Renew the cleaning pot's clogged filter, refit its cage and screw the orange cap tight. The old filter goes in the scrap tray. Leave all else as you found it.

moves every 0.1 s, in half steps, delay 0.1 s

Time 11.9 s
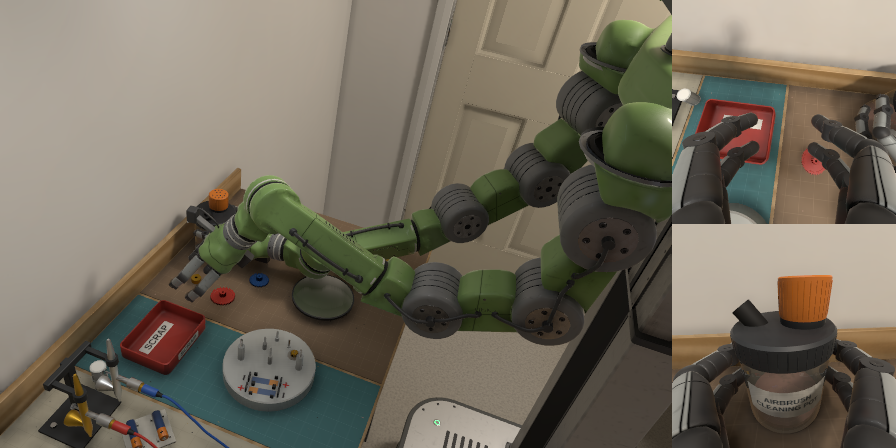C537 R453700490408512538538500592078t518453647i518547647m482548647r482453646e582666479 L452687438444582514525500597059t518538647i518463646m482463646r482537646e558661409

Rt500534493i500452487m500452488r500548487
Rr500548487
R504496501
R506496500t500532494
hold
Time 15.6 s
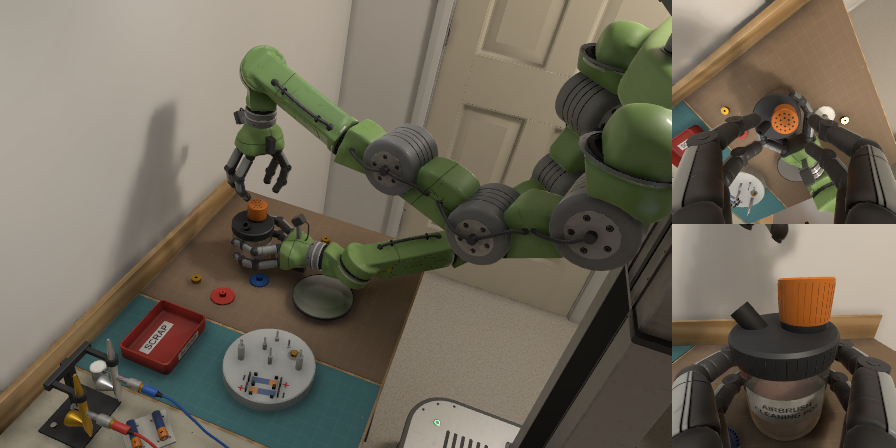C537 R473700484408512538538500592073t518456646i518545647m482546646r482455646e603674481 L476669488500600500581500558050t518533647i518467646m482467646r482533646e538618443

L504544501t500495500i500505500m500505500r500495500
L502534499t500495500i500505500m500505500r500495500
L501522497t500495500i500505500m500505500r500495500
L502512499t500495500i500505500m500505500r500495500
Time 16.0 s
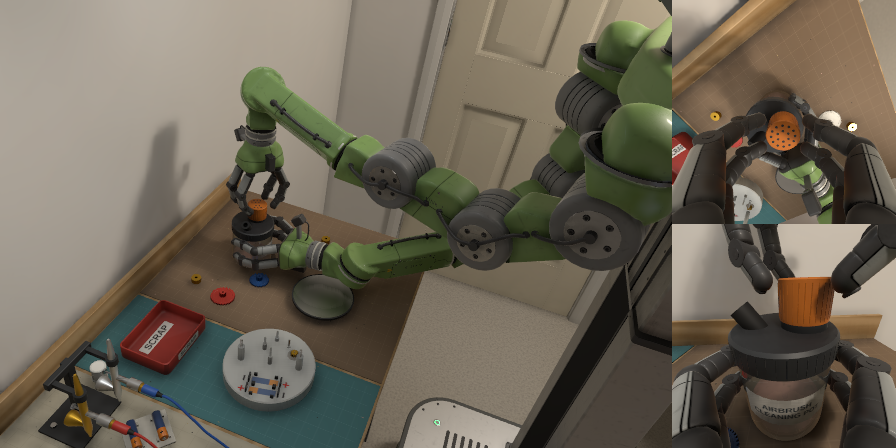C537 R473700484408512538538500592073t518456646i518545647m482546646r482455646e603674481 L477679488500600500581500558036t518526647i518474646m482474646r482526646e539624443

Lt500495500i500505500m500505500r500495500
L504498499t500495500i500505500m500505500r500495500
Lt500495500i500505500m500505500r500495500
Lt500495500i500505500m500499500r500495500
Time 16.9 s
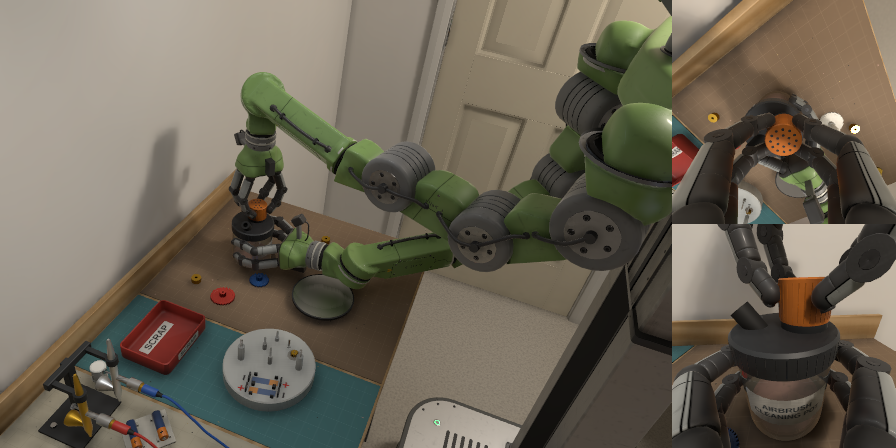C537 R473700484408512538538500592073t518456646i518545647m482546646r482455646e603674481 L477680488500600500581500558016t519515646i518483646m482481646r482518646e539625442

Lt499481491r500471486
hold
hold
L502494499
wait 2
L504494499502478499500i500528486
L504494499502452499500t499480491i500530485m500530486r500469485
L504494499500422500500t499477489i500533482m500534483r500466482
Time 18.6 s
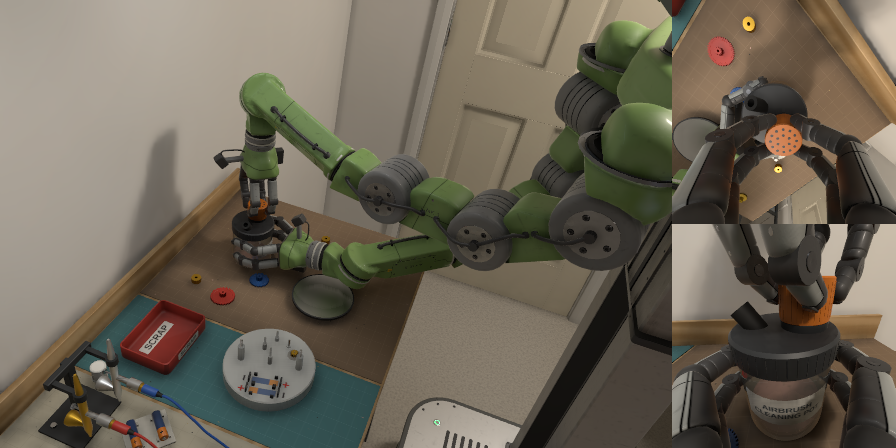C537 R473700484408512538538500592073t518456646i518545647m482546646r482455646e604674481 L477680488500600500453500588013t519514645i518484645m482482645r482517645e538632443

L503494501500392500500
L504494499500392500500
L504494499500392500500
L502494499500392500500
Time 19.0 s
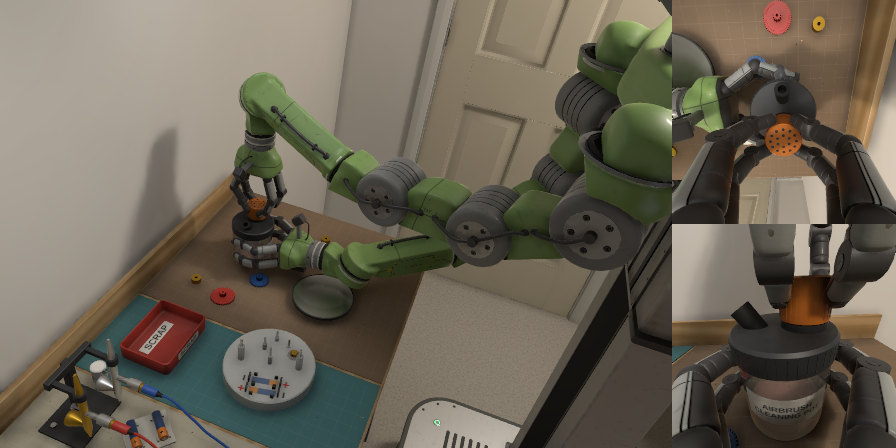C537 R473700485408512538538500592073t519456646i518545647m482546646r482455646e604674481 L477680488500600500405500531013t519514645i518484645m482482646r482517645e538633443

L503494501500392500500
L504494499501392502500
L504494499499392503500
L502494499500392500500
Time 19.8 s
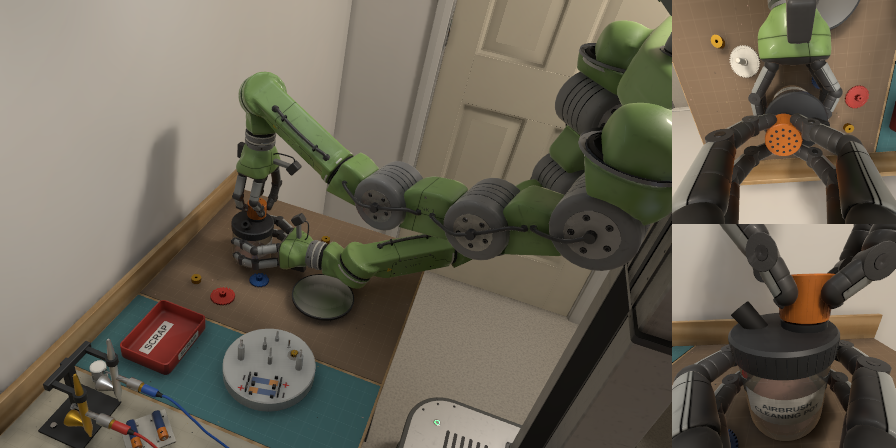C537 R473700485408512538538500592073t519456646i518545647m482546646r482455646e604674481 L477680488500600500464500407013t519514645i518484645m482482645r482517645e537635444

L504494499500392500500
L504494499501392502500
L504496499501396502500
L502494499500410500500
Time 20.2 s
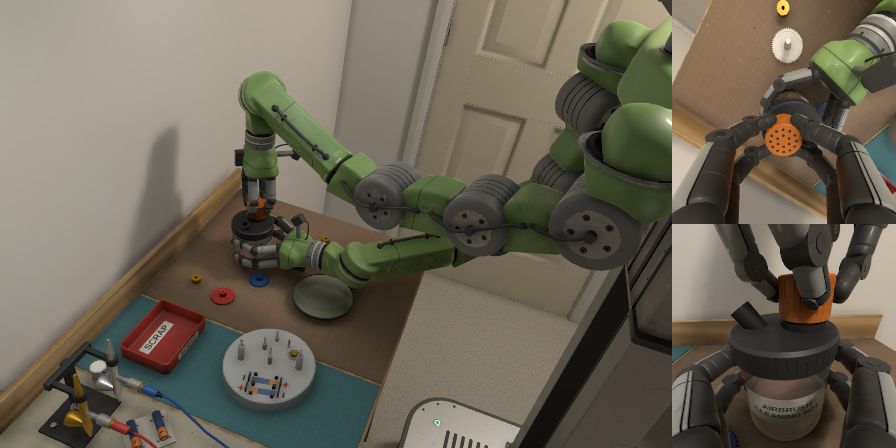C537 R473700485408512538538500592073t519456646i518545647m482546646r482455646e603674481 L477680488500600500547500412013t519514645i518484645m482482646r482517645e537636444

L501494497500432500500
L501494497500462500500
hold
hold
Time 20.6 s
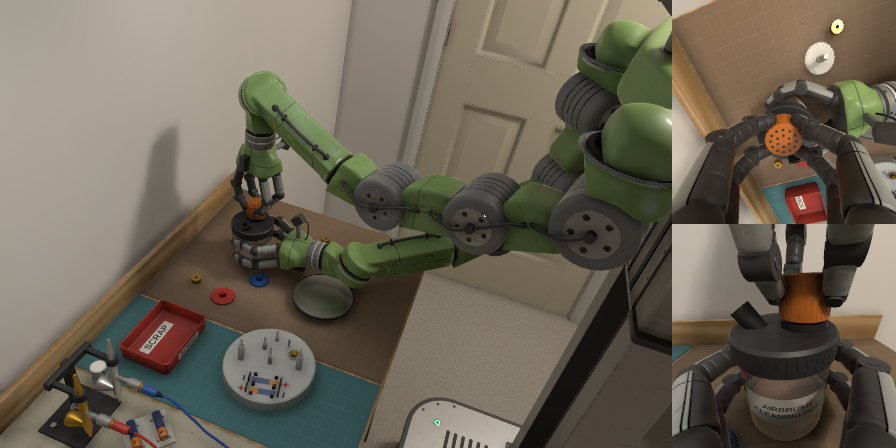C537 R473700485408512538538500592073t518456646i518545647m482546646r482455646e603674481 L477680488500600500578500437013t519514645i518484645m482482645r482517645e537636444

hold
L504496499500496500500t499487494i501521491m501521492r501479491
L504496499500494500500t500501500i500501500m500501500r500499500
L504496499500494500500i500499500m500499500r500501500
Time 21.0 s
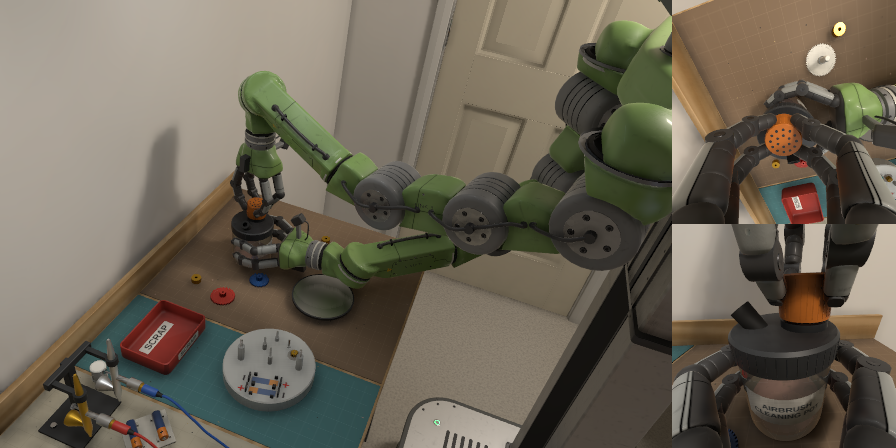C537 R473700485408512538538500592073t518456646i518545647m482546646r482455646e603674481 L477680488500600500579499439014t519514645i518484646m482482646r482517646e537636444

L501496497500500500500t500501500i500499500m500499500
L501496497500520500500t500500499i500498499m500499499r500500499
L503498497500546500500t500501499i500498499m500498499r500501499
L503498497500574500500t499509500i500491500m500491500r500508500
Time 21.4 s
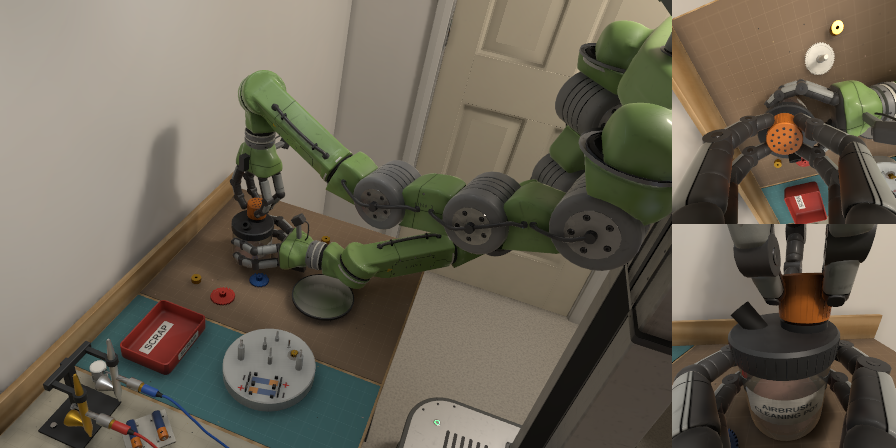C537 R473700484408512538538500592073t518456646i518545647m482546646r482455646e603674481 L477679488500600500574499433020t520518646i518481646m482480646r482521646e537635444

L504498499500594500500t499512501i500490501m500489501r500509501
L504500499500604500500t499511501i500493501m500493501
L504500499500608500500t499504500m500499500r500502500
L503498497500608500500t500499500m500501500
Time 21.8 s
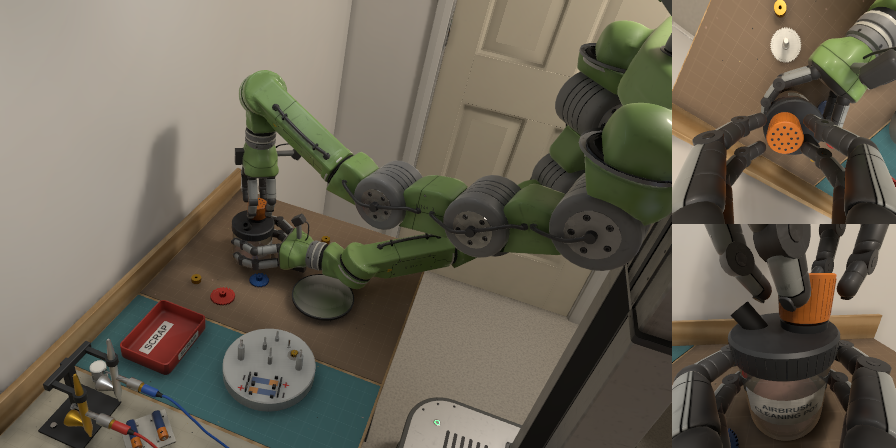C537 R473700484408512538538500592073t518456646i518545647m482546646r482455646e603674481 L477679488500600500508500400042t518530646i518472646m482471646r482529647e537635444

L504498499500608500500
L504500499500606500500
L504498499500606500500
L501498497500606500500e496496499
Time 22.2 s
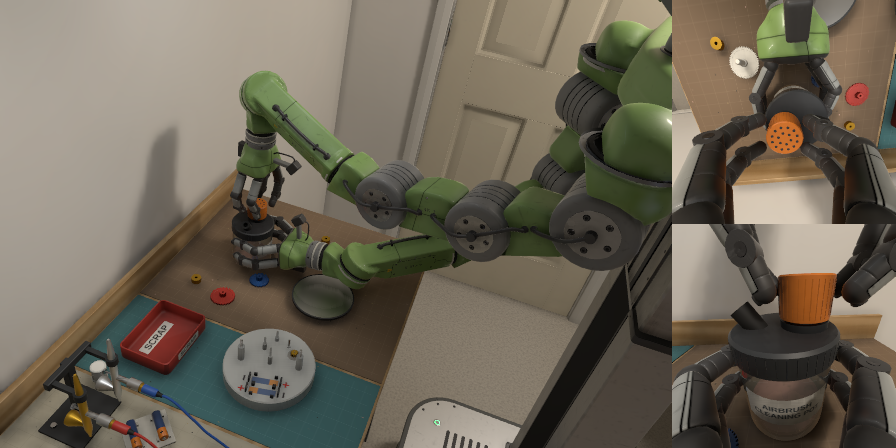C537 R473700484408512538538500592073t518456646i518545647m482546646r482455646e603674481 L477679488500600500445500417040t519528646i518472646m482472646r482528646e538635443

L501498497500606500500
L502498499500606500500
L504498499500608500500
L504498499500608500500
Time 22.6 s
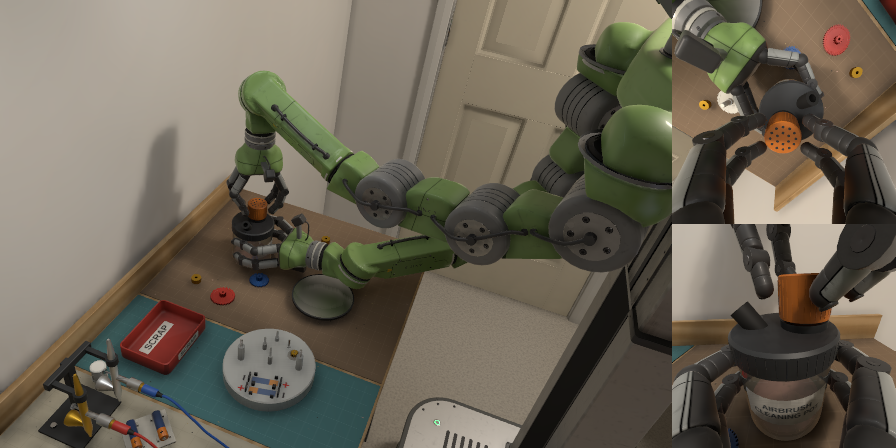C537 R473700484408512538538500592073t518456646i518545647m482546646r482455646e604674481 L477679488500600500401500486040t519528646i518472646m482472646r482528646e538634443

L504498499500608500500
L504500499500606500500
L504498499501606502500
L502498499501606502500
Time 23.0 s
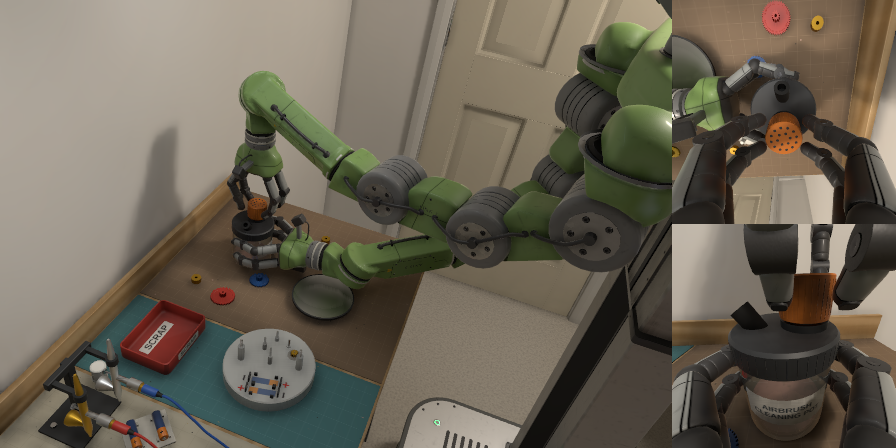C537 R473700484408512538538500592073t518456646i518545647m482546646r482455646e604674481 L477679488501600500414500550040t519528646i518472646m482472646r482528646e538632443

L502498499500606500500
L502498499500606500500
L501498497500606500500
L503500497500608500500
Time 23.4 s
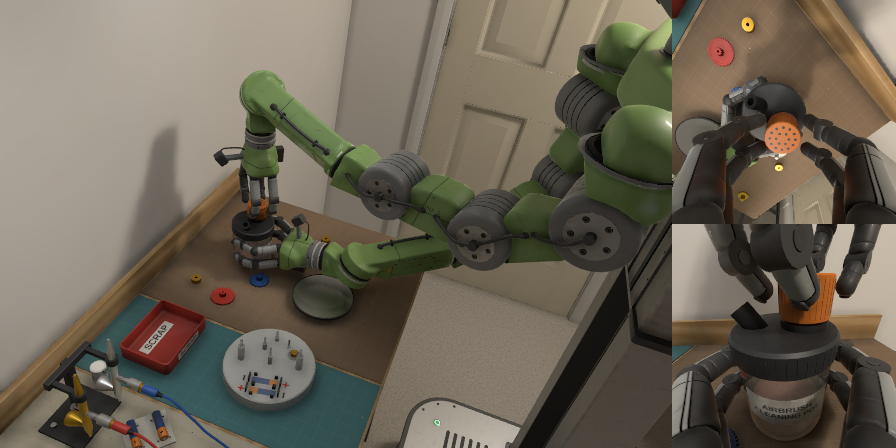C537 R473700484408512538538500592073t518456646i518545647m482546646r482455646e604674481 L477679488500600500472500596040t519528646i518472646m482472646r482528646e538629443

L504498499500604500500e502490499
L502498499501582502500
L502498499500554500500
L502498499500528500500
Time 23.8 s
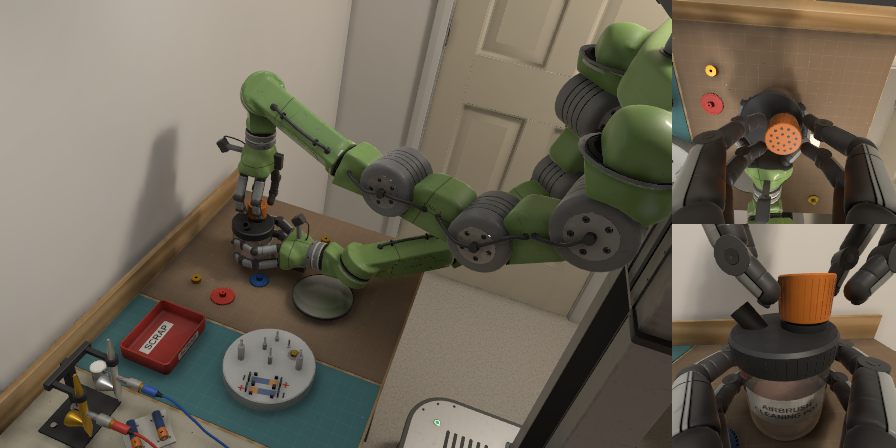C537 R473700484408512538538500592073t518456646i518545647m482546646r482455646e604674481 L477679488500600500539500592040t519528646i518472646m482472646r482528646e539627443

hold
hold
L503498497
hold
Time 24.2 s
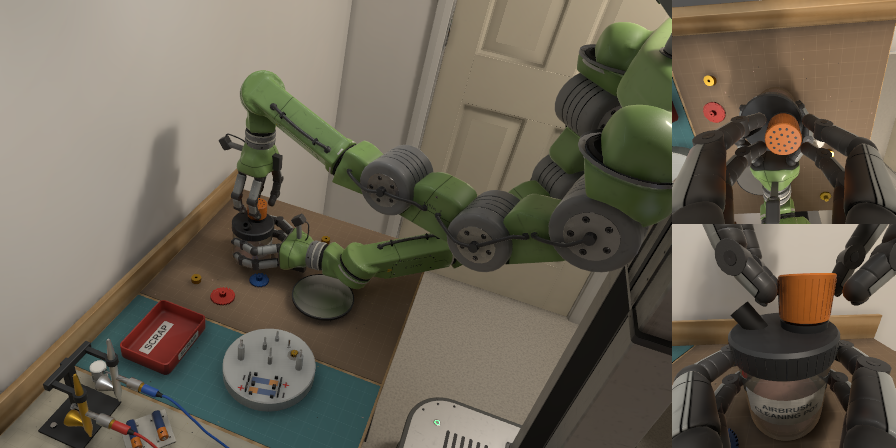C537 R473700484408512538538500592073t518456646i518545647m482546646r482455646e604674481 L477679488500600500543500590040t519528646i518472646m482472646r482528646e539627443

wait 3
L502500499
hold
hold
L504500499
hold
hold
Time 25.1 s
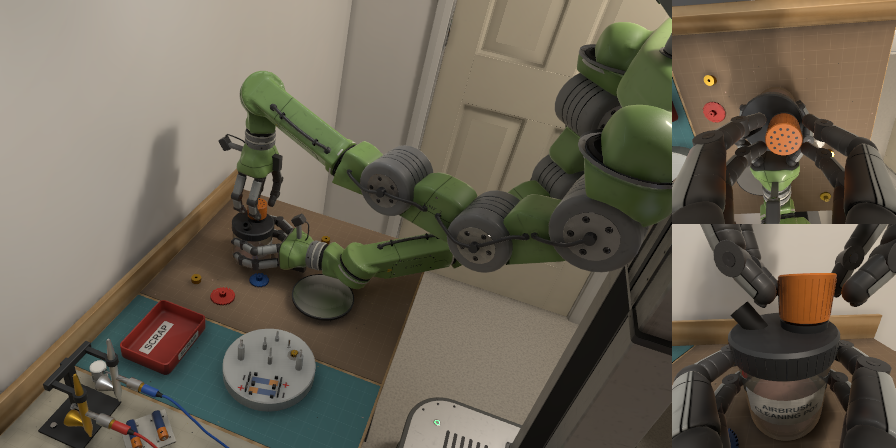C537 R473700484408512538538500592073t518456646i518545647m482546646r482455646e604674481 L477680488500600500542500591040t519528646i518472646m482472646r482528646e539627443

L502498499500502500500t500495500i500505500m500504500r500496500
L501498497500504500500
L501498497500506500500t500495500i500505500m500504500r500496500
L504498499500506500500t500495500i500505500m500504500r500496500
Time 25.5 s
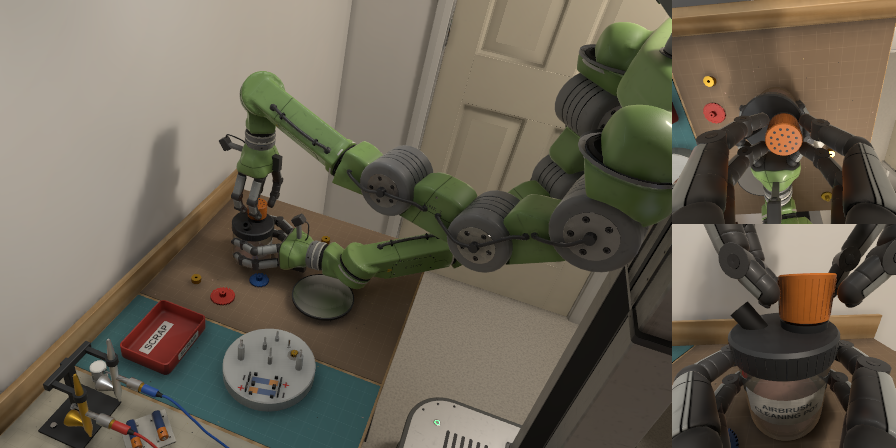C537 R473700484408512538538500592073t518456646i518545647m482546646r482455646e604674481 L477680488500600500545500589030t519523646i518477646m482475646r482525646e539627443

L504498499500506500500t500496500i500505500m500504500r500496500
L504498499500502500500t500495500i500505500m500504500r500496500
L502500499500480500500t500498500i500500501m500504500r500496500
L502498499500450500500t500501500i500499500m500504500r500496500
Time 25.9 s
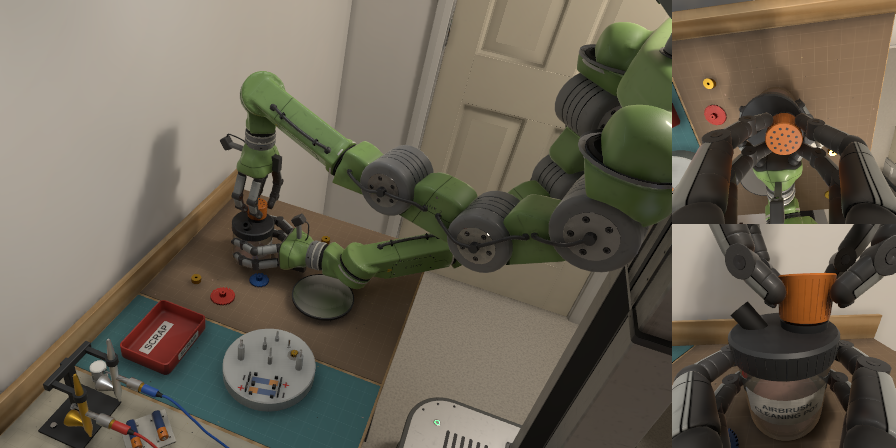C537 R473700484408512538538500592073t518456646i518545647m482546646r482455646e604674481 L477680488500600500542500591023t519519647i518480647m482479647r482521646e539627443

L502498499500420500500t500494498i500509497m500507498r500494498
L501498497500398500500t500484494i500523491m500520492r500481493
L502498499501388502500t500477490i500533484m500531485r500471486
L504498499501386502500t499475487i500537479m500537479r500464480
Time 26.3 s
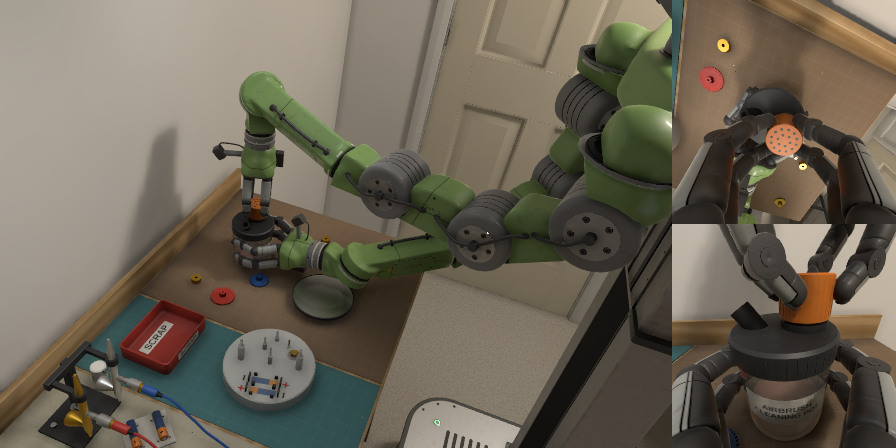C537 R473700484408512538538500592073t518456646i518545647m482546646r482455646e604674481 L477680488500600500478500598016t519515646i518483646m482482646r482518646e538630443

L504496499500386500500t499474485i500539476m500539477r500461477
L502496499500386500500t499475486
L503496501500386500500
L502496499500386500500m500538478
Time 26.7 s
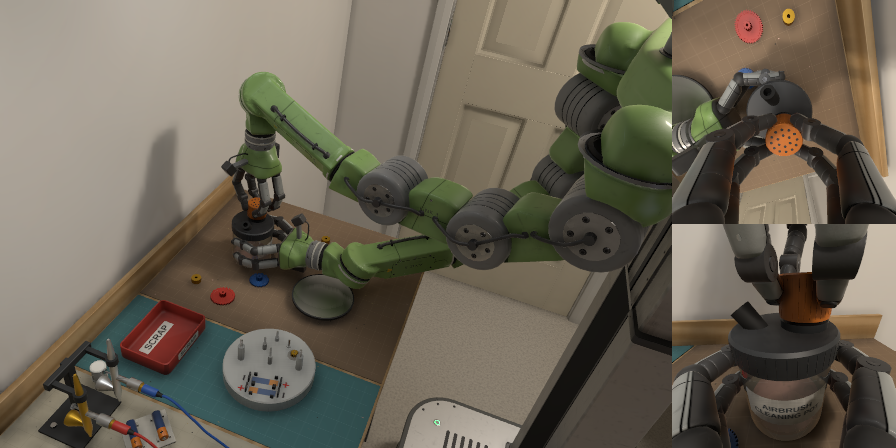C537 R473700485408512538538500592073t518456646i518545647m482546646r482455646e604674481 L477680488500600500420500560013t520514645i518484646m482483645r482518646e538632443

L502496499500386500500
L502496499500386500500
L502496499499386503500
L502496499499386503500
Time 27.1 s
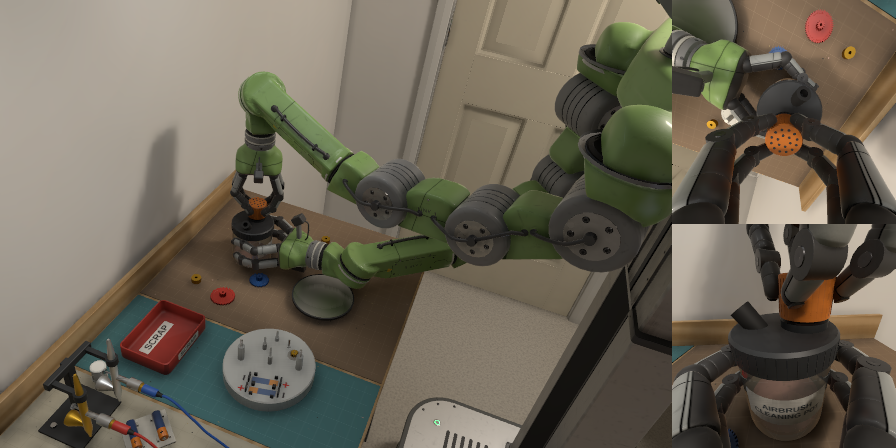C537 R473700485408512538538500592073t518456646i518545647m482546646r482455646e604674481 L477680488500600500401500484013t520513645i518484646m482483645r482518646e538634443

L502496499500386500500
L502496499500386500500
L502496499500386500500
L502496499500386500500
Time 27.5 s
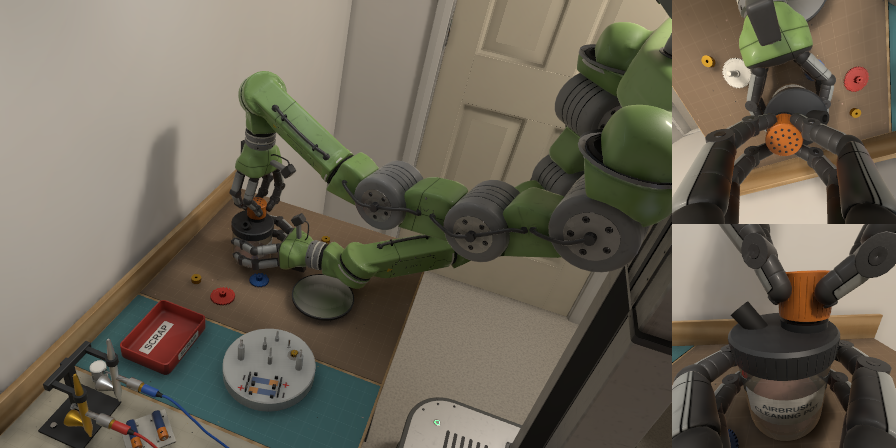C537 R473700485408512538538500592073t518456646i518545647m482546646r482455646e604674481 L477680488500600500444500417013t520513645i518484646m482483645r482518646e537635444

L501496497500386500500
L501496497500386500500
L501496497501386502500
L501496497500388500500t498477488i501538477m501538477r501462477
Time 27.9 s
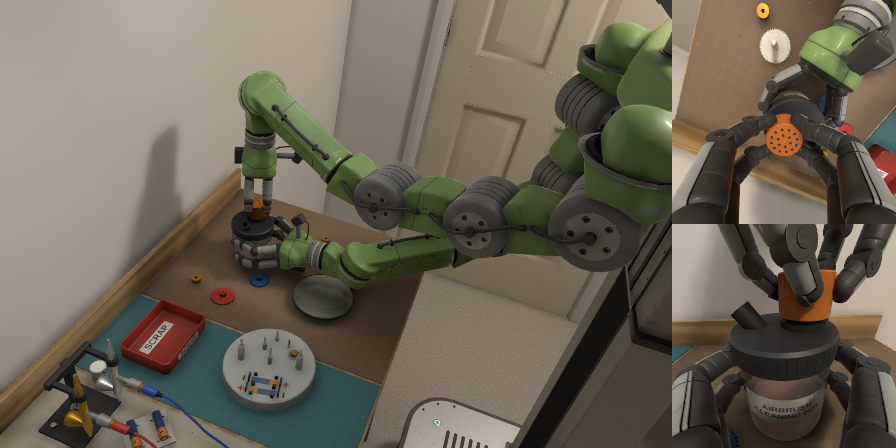C537 R473700484408512538538500592073t518456646i518545647m482546646r482455646e603674481 L477679488500600500530500405013t520513645i518484646m482483645r482518646e537636444

L503496497500406500500
L503496497500428500500
L504496499500460500500
hold
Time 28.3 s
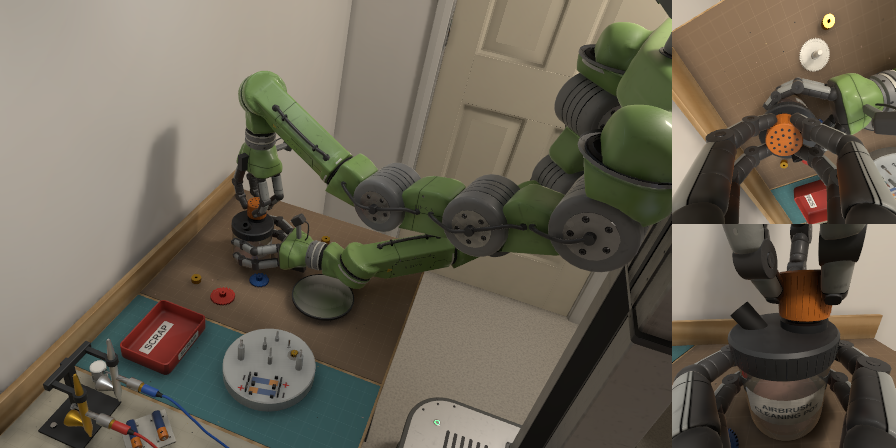C537 R473700484408512538538500592073t518456646i518545647m482546646r482455646e604674481 L477679488500600500573500431013t520514645i518484646m482483645r482518645e537636444

L501496497500498500500
Lt498479489i501535480m501535480r501465480
Lt498478489i501536479m501536479r501463479
Lt499482491i501530484m501530484r501469484
L504496499500498500500t500494497i500511496m500511496r500489496
L504496499500496500500t500501500i500499500m500499500r500500501
L504496499500494500500r500501500
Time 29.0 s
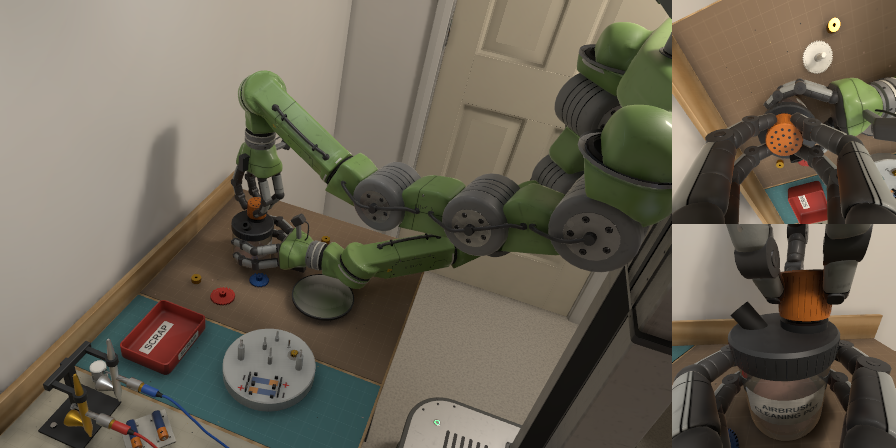C537 R473700484408512538538500592073t518456646i518545647m482546646r482455646e603674481 L477679488500600500575500434015t520515645i518484646m482483645r482518646e537636444

L503498497500498500500t500501500i500499500m500499500r500501500
L502498499500522500500t500501500i500499500m500499500r500501500
L502498499500550500500t499506500i500494500m500495500r500505500
L503498497500580500500t498511500i500490500m500490500r500509500
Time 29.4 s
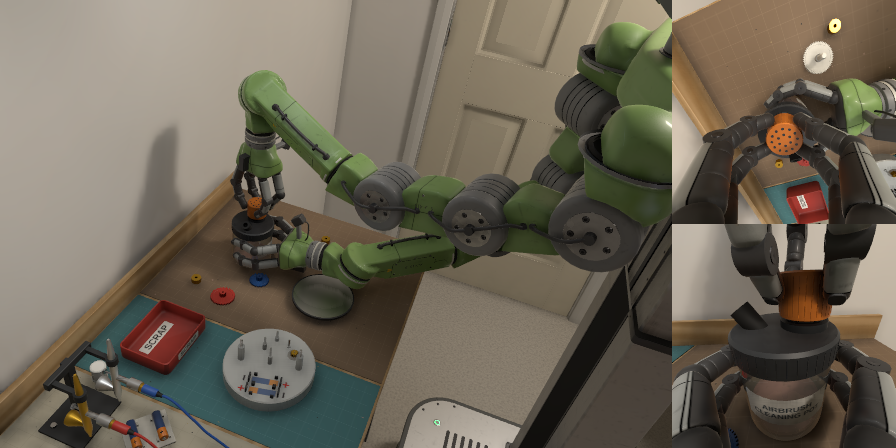C537 R473700484408512538538500592073t518456646i518545647m482546646r482455646e604674481 L477679488500600500573500431020t520517646i518481646m482480646r482521646e537636444

L503500497500602500500t498512500i500492500m500492500r500509499
L503500497500612500500t499506501m500496501r500504500
L504500499500614500500t500501500r500499500
L504498499500614500500t500499500
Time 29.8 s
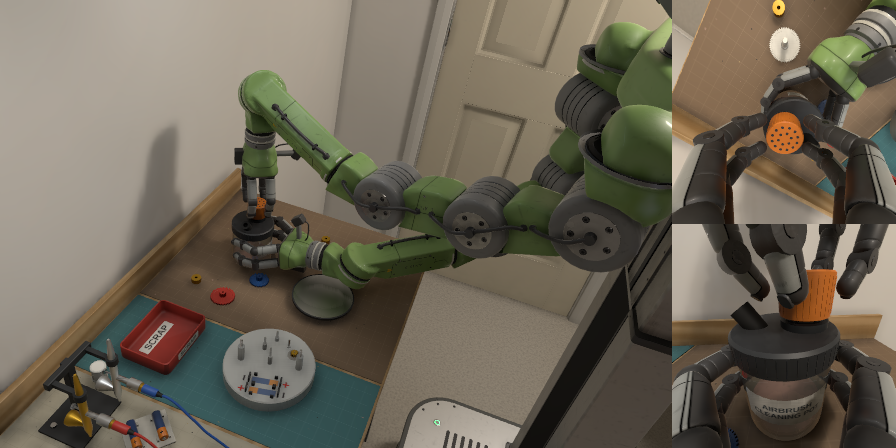C537 R473700484408512538538500592073t518456646i518545647m482546646r482455646e604674481 L477679488500600500506500400041t518529646i518472646m482471647r482530646e537635444

L504498499500614500500t500499500r500499500
L504498499500614500500
L502498499500616500500
L504498499500614500500
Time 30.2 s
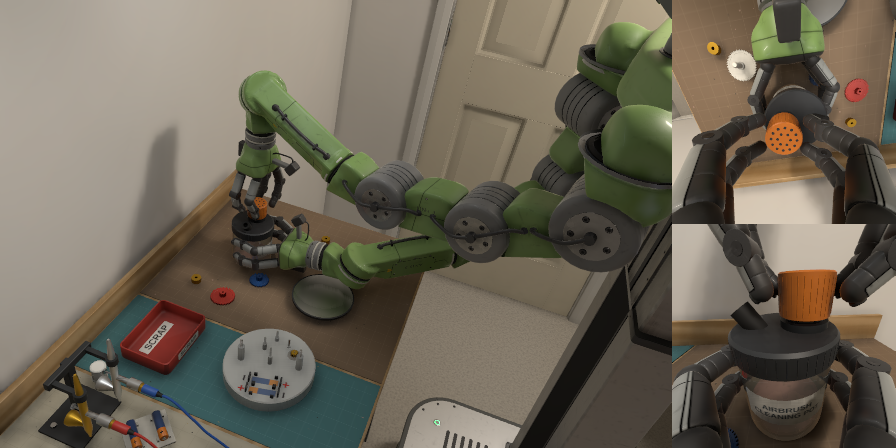C537 R473700484408512538538500592073t518456646i518545647m482546646r482455646e604674481 L477679488500600500432500427040t518528646i518472646m482472647r482528646e537634443

L504498499500614500500
L504498499500614500500e502496499
L502498499500616500500
L501500497500614500500
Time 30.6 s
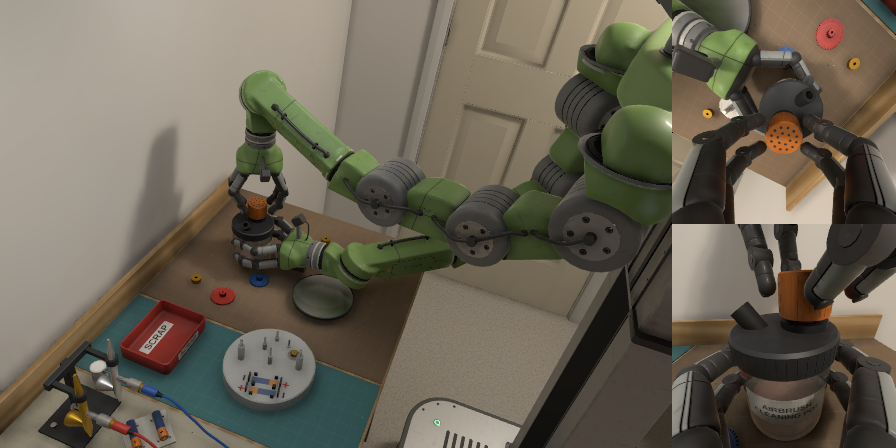C537 R473700484408512538538500592073t518456646i518545647m482546646r482455646e604674481 L477679488500600500400500499040t518528646i518472646m482472647r482528646e538633443

L501498497501614502500
L504500499500614500500
L504498499500614500500
L504498499500614500500
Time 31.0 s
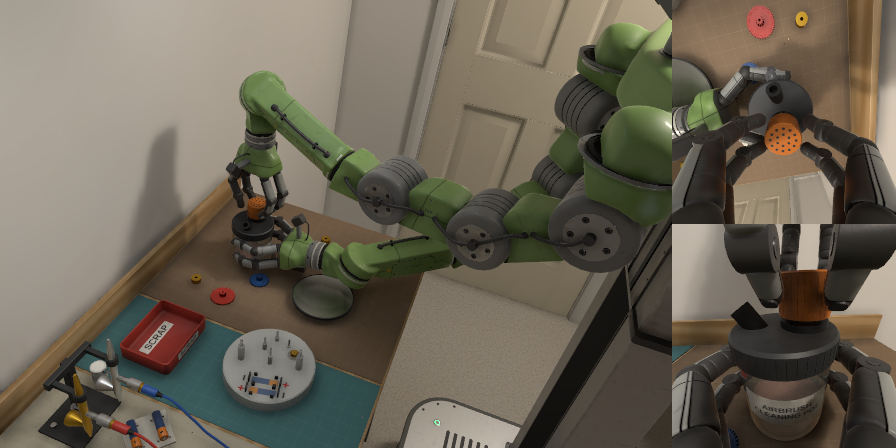C537 R473700484408512538538500592073t518456646i518545647m482546646r482455646e604674481 L477679488500600500424500565040t518528646i518472646m482472647r482528646e538631443

L502498499501614502500
L502498499500614500500e502488499
L502498499500614500500
L502498499500616500500
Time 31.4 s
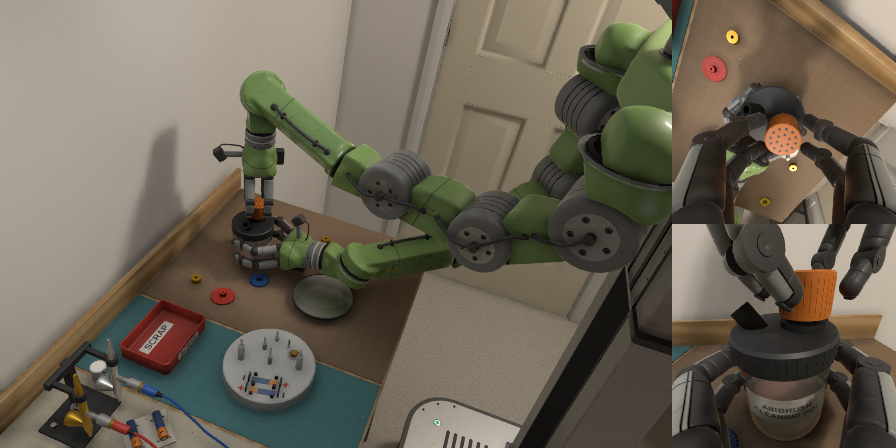C537 R473700484408512538538500592073t518456646i518545647m482546646r482455646e604674481 L477679488500600500494500600040t518528646i518472646m482472647r482528646e538629443

L504498499500610500500
L504498499500588500500
L504498499500560500500
L501498497500530500500
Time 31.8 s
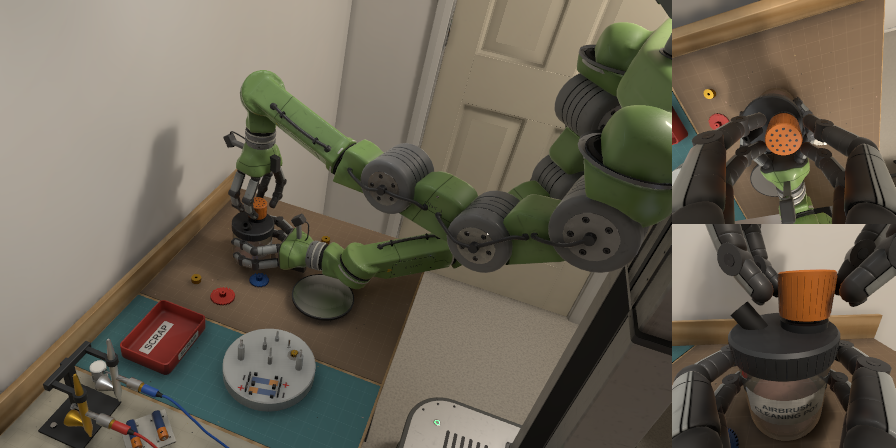C537 R473700484408512538538500592073t518456646i518545647m482546646r482455646e604674481 L477679488500600500563500578040t518528646i518472646m482472647r482528646e539626443

L501498497500510500500
hold
hold
L504498499500502500500t500498500i500502500m500504499r500498500
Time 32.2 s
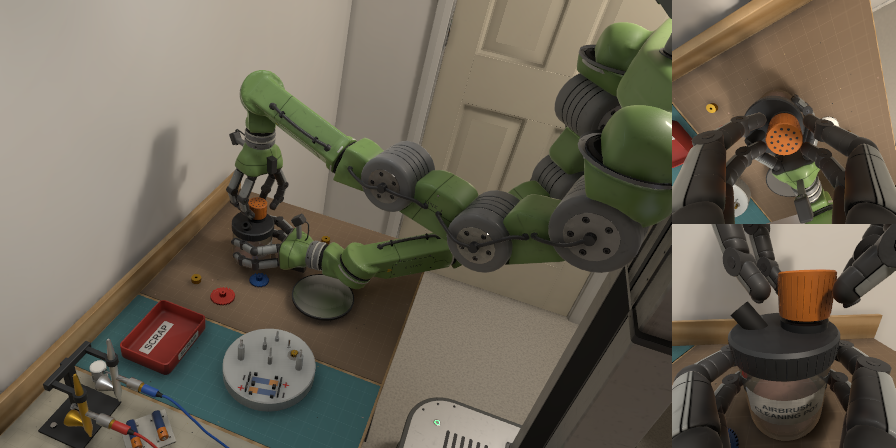C537 R473700484408512538538500592073t518456646i518545647m482546646r482455646e604674481 L477679488500600500573500568040t518528646i518472646m482472647r482528646e539625442

L504498499500504500500t500496500i500504500m500506499r500496500
L502500499500506500500i500504500r500496500
L502500499500506500500t500496500i500504500m500504500r500496500
L502498499500506500500t500496500i500504500m500504500r500496500
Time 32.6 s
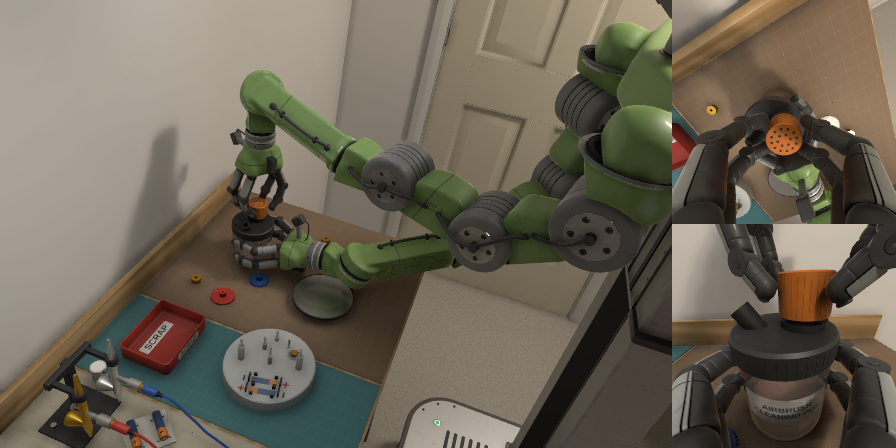C537 R473700484408512538538500592073t518456646i518545647m482546646r482455646e604674481 L477679488500600500576500565032t518524646i518476646m482477646r482524646e539624443

L504496499500500500500t500496500i500504500m500504500r500496500
L504498499500478500500t500496500i500504500m500504500r500496500
L504498499501450502500t500496500i500504500m500499500r500496500
L502498499501420502500t500501500i500504500r500496500
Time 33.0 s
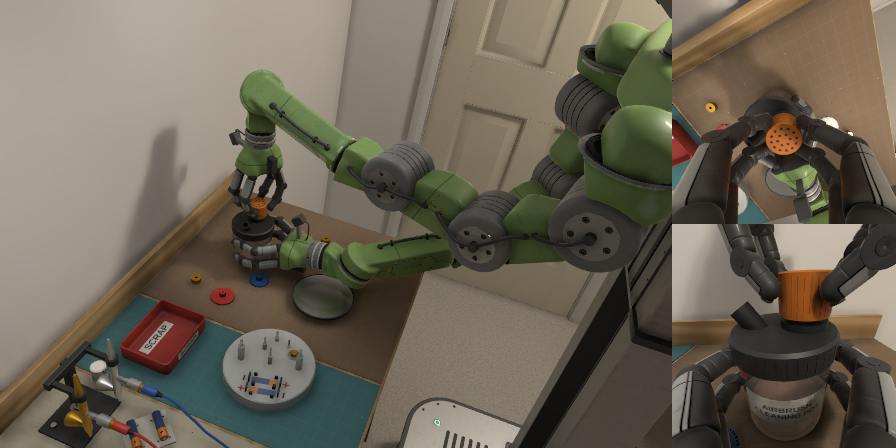C537 R473700484408512538538500592073t518456646i518545647m482546646r482455646e604674481 L477679488501600500569500572024t518520646i518480646m482479647r482520646e539625443

L502500499500400500500t500496499i500507498m500509498r500493498
L502500499500390500500t500484494i500523490m500526490r500477490
L502498499500386500500t500474487i500536479m500538479r500464479
L502498499500386500500t500474486i500538477m500539477r500461477
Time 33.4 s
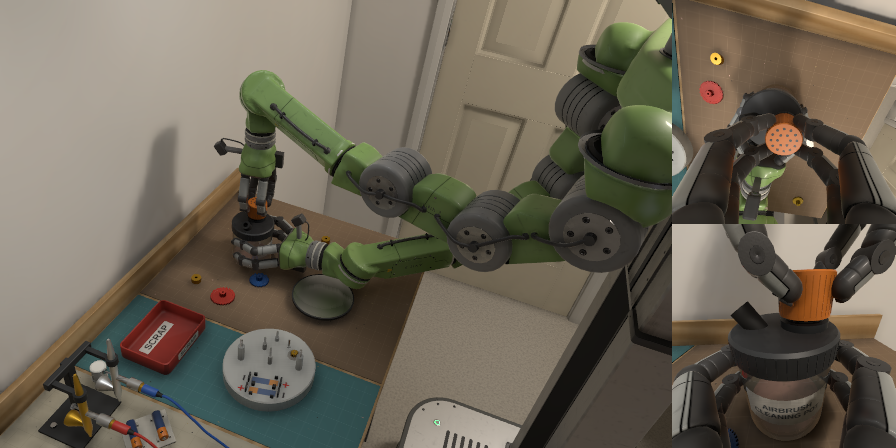C537 R473700484408512538538500592073t518456646i518545647m482546646r482455646e604674481 L477679488500600500506500600016t519516646i518484646m482483646r482517646e538628443

L502496499500386500500r500462477
L502496499501386502500
L502496499501386502500m500537478
L504496499500386500500
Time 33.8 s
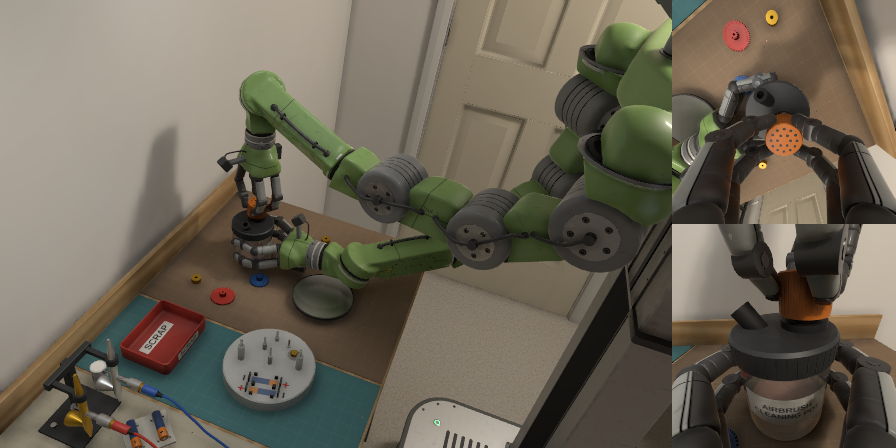C537 R473700485408512538538500592073t518456646i518545647m482546646r482455646e604674481 L477679488500600500432500573015t520515645i518484645m482484645r482516645e538631443

L502496499500386500500
L502496499500386500500
L502496499501386502500
L502496499501386502500
